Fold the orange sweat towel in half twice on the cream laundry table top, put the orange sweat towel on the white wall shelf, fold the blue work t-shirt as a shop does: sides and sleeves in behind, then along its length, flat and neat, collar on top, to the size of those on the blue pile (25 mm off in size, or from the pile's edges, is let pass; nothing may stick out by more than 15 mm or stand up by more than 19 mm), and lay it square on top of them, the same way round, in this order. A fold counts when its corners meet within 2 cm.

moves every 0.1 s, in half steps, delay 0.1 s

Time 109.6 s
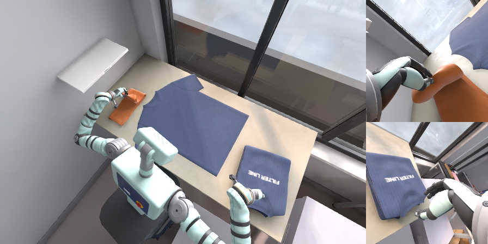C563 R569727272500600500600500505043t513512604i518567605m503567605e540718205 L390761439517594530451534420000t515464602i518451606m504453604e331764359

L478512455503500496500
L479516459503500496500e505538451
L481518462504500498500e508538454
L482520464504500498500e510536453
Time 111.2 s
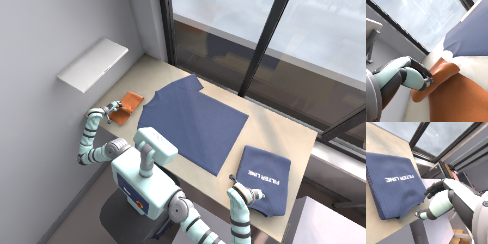C563 R569727272500600500600500505043t513512604i518567605m503567605e540719205 L381769420521591535452541423000t515464602i518451606m504453604e334780334

L484500477499504498500
L483500475499504498500
L484502477500504500500
L485500479500504500500
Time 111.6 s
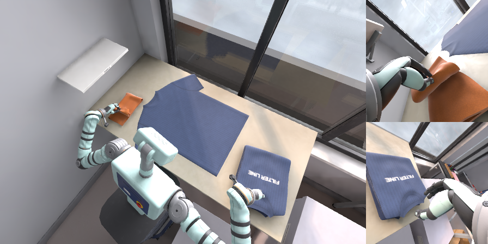C563 R569727272500600500600500505043t513512604i518567605m503567605e540719205 L377770415522591534449541424000t515464602i518451606m504453604e334780327

L488498479500504500500m501511494
L489500483
hold
L496498497
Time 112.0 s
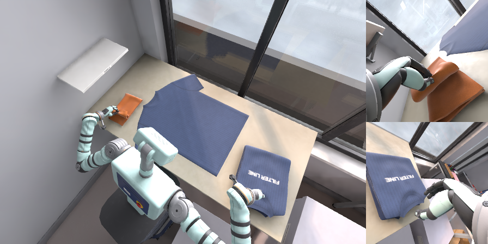C563 R569727272500600500600500505043t513512604i518567605m503567605e540719205 L375770411523591534448541425000t515464602i518451606m506454604e335780322

hold
hold
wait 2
L496502493502502499500e509514496
L492506488
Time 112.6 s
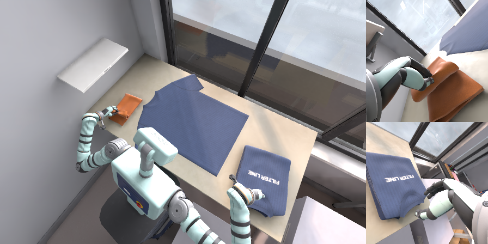C563 R569727272500600500600500505043t513512604i518567605m503567605e540719205 L375771411524591534447541426000t515464602i518451606m507454604e336781322

L490510485503500496500
L489512483503500496500
L490512485503500496500
L491514487
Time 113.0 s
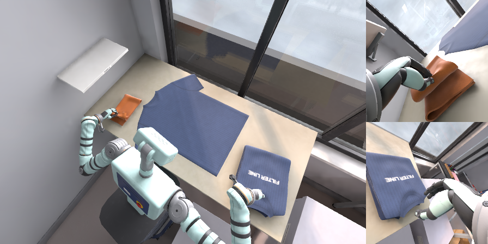C563 R569727272500600500600500505043t513512604i518567605m503567605e540719205 L373773408525590535448544426000t515464602i518451606m507454604e339784318

L492516488504500498500
L493516490
L494516492502500499500
L494514492501500497500
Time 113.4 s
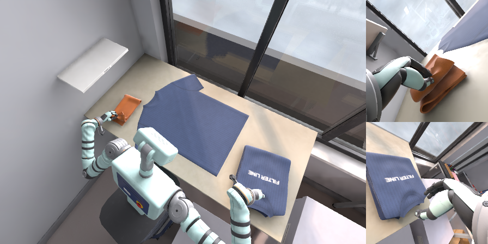C563 R569727272500600500600500505043t513512604i518567605m503567605e540719205 L372777406526589537449546427000t515464602i518451606m507454604e344788314

hold
hold
hold
L499500498
hold
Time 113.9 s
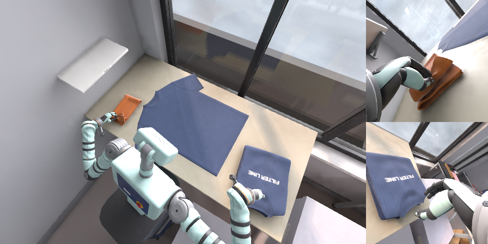C563 R569727272500600500600500505043t513512604i518567605m503567605e540719205 L372779405527588538449547428000t515464602i518451606m507454604e345790312

L499500503
L501500506
L503500505
L503500505
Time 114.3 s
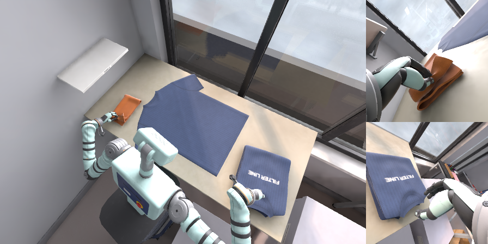C563 R569727272500600500600500505043t513512604i518567605m503567605e540719205 L372779406527588538449547428000t515464602i518451606m507454604e345790313

L503502505
L503502505501502502500t503469481m497511495e505510511
L501500502497502504500t501477487i498521490m497508496
L498500501494502505500t499494498i499508497m498501500
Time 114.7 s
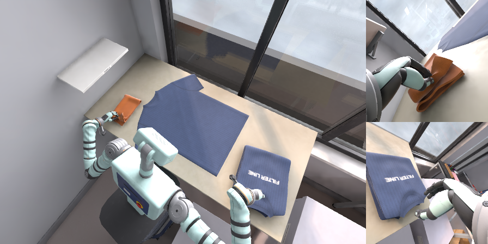C563 R569727272500600500600500505043t513512604i518567605m503567605e540718205 L373779407527589537448546428000t515464602i518451606m504454604e345790315

L497500499492504506500t498508502i500498500m500495501
L496498497490504507500t498508502i500499500m500496501
L495498498490504507500t497512502i500495500m500493501
L495498498493504508500i500497499m500496500
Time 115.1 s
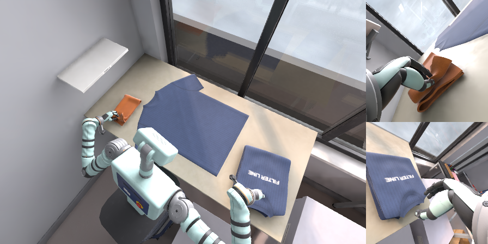C563 R569727272500600500600500505043t513512604i518567605m503567605e540718205 L373779406524592532445540427006t514469604i518449606m503450605e341787316

L496496497493504508500t498510500i500493499m501492500
L496496497490504507500t500502500i500496500m501495500
L496496497492504506500t501502500i500493500m500493500
L496496497492504506500t501501500i500494500m500496500
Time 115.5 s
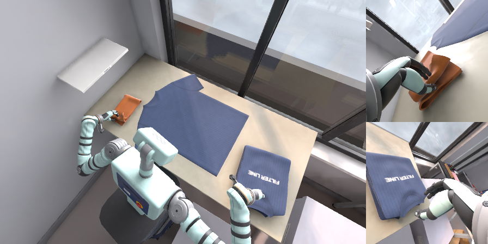C563 R569727272500600500600500505043t513512604i518567605m503567605e540718205 L372779406519595525440531426023t512479605i518444605m504443605e337781317

L496496497492504506500t501502500i500494500m500498500
L495496498492504506500t500503500i500495500m500499500
L495494498491504509500t500503500i500496500m500499500
L496494497491504509500t500504500i500496500m500498500
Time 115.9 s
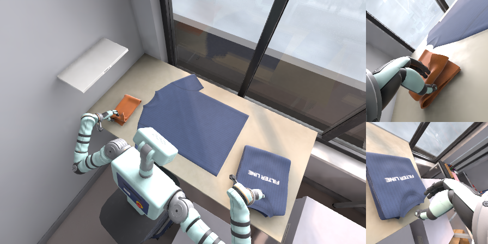C563 R569727272500600500600500505043t513512604i518567605m503567605e540718205 L371779405515597518437524426030t513480605i518437605m504439605e333775319

L496494497492504506500t500504500i500497500m500497500
L496496497492504506500
L496496497
Li499500500
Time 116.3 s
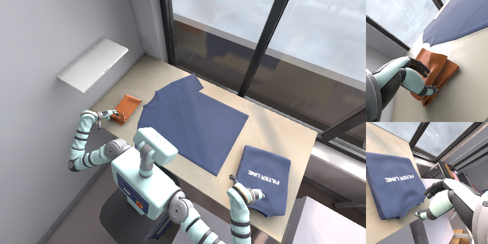C563 R569727272500600500600500505043t513512604i518567605m503567605e540718205 L370778405510599511433515427037t513485605i518433605m504436605e329768321

L499498498i500501501
Li500502501
Li500502500
Li500502500
Li500502500
L498498501
hold
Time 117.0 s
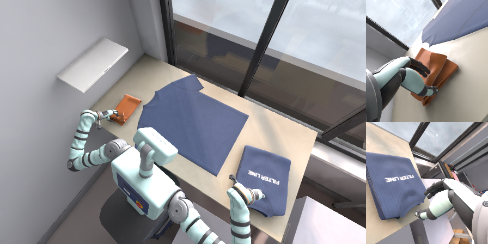C563 R569727272500600500600500505043t513512604i518567605m503567605e540718205 L370778405509599511433514427036t513485605i518436605m504436605e329768321

Li500501500
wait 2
L498486496t500505500i500494500m500495500
L497474495t500507500i500491500m500493500e495490503
L497470495
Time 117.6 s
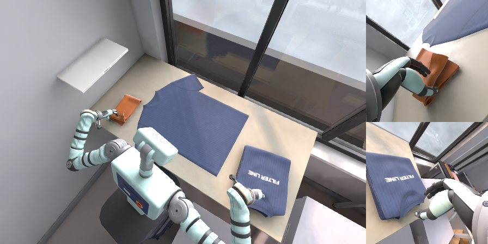C563 R569727272500600500600500505043t513512604i518567605m503567605e540718205 L370776405509599511433514427041t512487605i518434606m504433605e329767322

L497472499i500497500
L500476500498502501500
L503480501496504502500
L508484507496506504500
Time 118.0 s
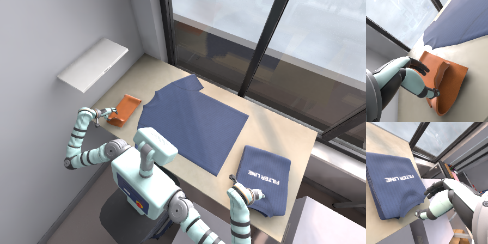C563 R569727272500600500600500505043t513512604i518567605m503567605e540719205 L370771404509599510432513428050t512492605i518429606m504429605e327763323

L514486515494506505500
L521488519494506505500
L521492519496506504500
L520496517497506504500
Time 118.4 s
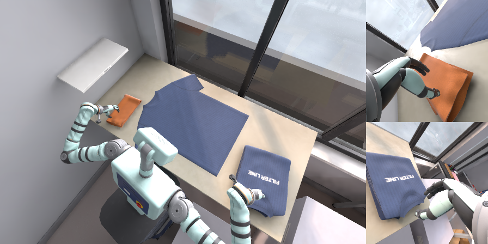C563 R569727272500600500600500505043t513512604i518567605m503567605e540719205 L374768408505600505428507431050t512492605i518429606m504429605e324756330

L519498515499504503500
L519502515
L517508516
L517510516
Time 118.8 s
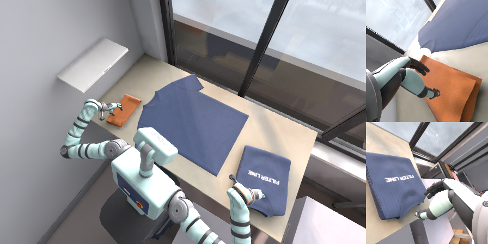C563 R569727272500600500600500505043t513512604i518567605m503567605e540719205 L378769412504600503427505432050t512492605i518429606m504429605e324753337

L516508514
L508504507
hold
hold
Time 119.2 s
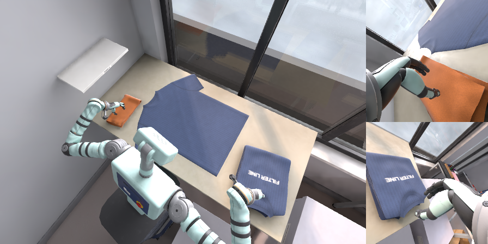C563 R569727272500600500600500505043t513512604i518567605m503567605e540719205 L381771415504600504427505432050t512492605i518429606m504429605e324753341

hold
L502498499
L504498503 B499500501
L504498504 B497500502
L507498505 B496499502
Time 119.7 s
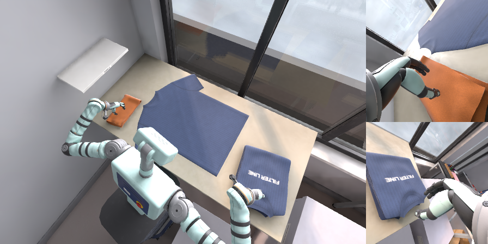C563 R569727272500600500600500505043t513512604i518567605m503567605e540719205 L381771415504600504427505432050t512492605i518429606m504429605e324753341

L508496507500502500500e504504521 B496499503
L512496510 B495499504
L515498513500502500500 B494499504
L517496512 B493499505
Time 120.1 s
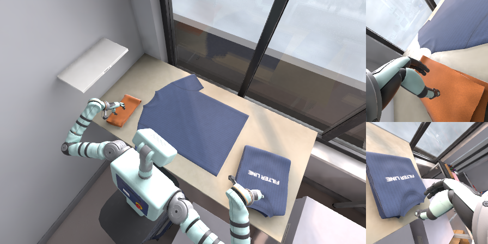C563 R568727272500600500600500506043t513512604i518567605m503567605e540719205 L381771415504600503427505432050t512492605i518429606m504429605e323753342

L518496513500502500500 B492499505
L519498515 B491499506
L521498519502502499500 B491499506
L521496521502504499500 B491499506
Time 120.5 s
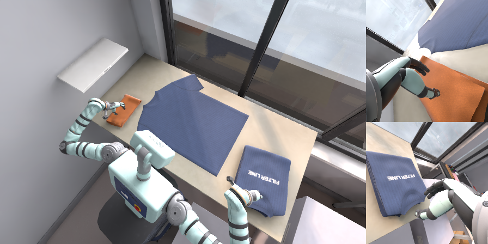C563 R566727271500600500600500508043t513512604i518567605m503567605e539719204 L381771414503600503427504432050t512492605i518429606m504429605e321752343

L523496520 B490499507
L525498519500502500500 B490498507
L524496517 B490498507
L525496519502504499500 B490499507
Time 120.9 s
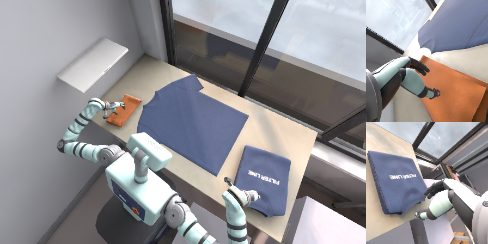C563 R564727270500600500600500510043t513512604i518567605m503567605e538719202 L381771415504600503427505432050t512492605i518429606m504429605e318750344

L524498522 B489499507
L522498522500502500500 B489498507
L522496518500502500500 B490498507
L524496517502502499500 B491499507
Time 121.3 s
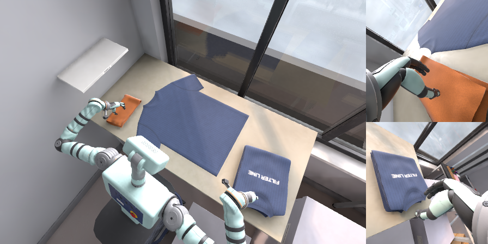C563 R561727269500600500599500512043t513512604i518567605m503567605e538719201 L381771415504600503427505432050t512492605i518429606m504429605e316747345

L523496520502504499500 B491499507
L521498519 B491498506
L519496515 B491499506
L517496512500502500500 B492499506
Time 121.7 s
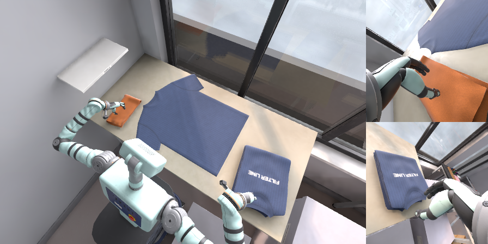C563 R559727269500600500599500514043t513512604i518567605m503567605e537719200 L381771415504600503427505432050t512492605i518429606m504429605e315745345

L515498513 B493499505
L515498513 B494499504
L512496510502502499500 B495499503
L510496506 B496499503
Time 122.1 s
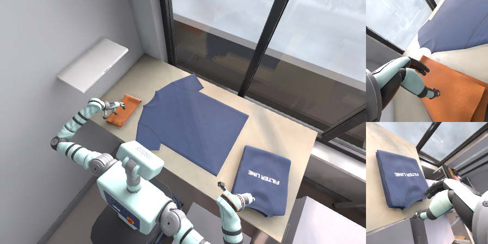C563 R558727268500600500599500515043t513512604i518567605m503567605e536719199 L381771415504600503427505432050t512492605i518429606m504429605e314743345

L509496504 B496500503
L504496504
L501498502 B499500501
hold
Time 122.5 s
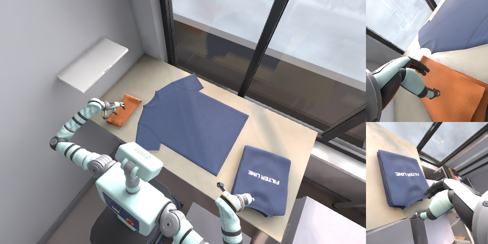C563 R557727267500600500599500516043t513512604i518567605m503567605e536719198 L381771415504600503427505432050t512492605i518429606m504429605e313742345

hold
hold
hold
hold
hold
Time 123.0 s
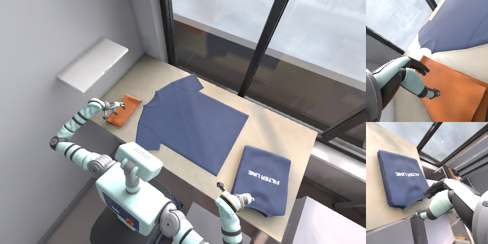C563 R557727268500600500599500516043t513512604i518567605m503567605e536719198 L381771415504600504427505432050t512492605i518429606m504429605e313742345

hold
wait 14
L500496500 B501498502
L499496503500502500500 B501496504
L502496504 B502495505
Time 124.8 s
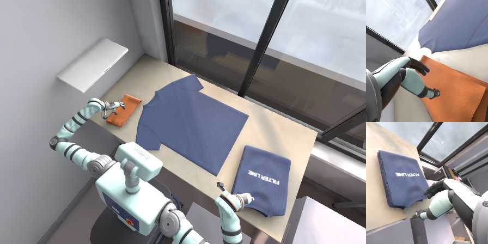C563 R557727268500600500599500517043t513512604i518567605m503567605e537719198 L381771415504600503427505432050t512492605i518429606m504429605e313742345

L502496504500502500500 B502493506
L501498506500504500500 B503492507
L498496505 B503492508
L499496507500502500500 B503491508
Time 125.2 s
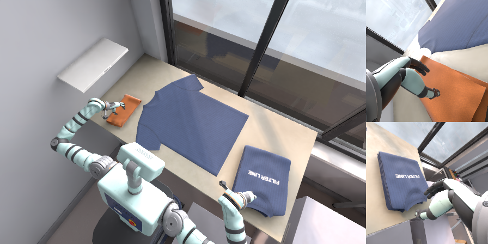C563 R561727270500600500598500519043t513512604i518567605m503567605e542719200 L381771415504600503427505432050t512492605i518429606m504429605e316741343

L499498507500504500500 B503491508
L501496506 B503491509
L501496506502502499500 B503491508
L500496504502504499500 B503493507
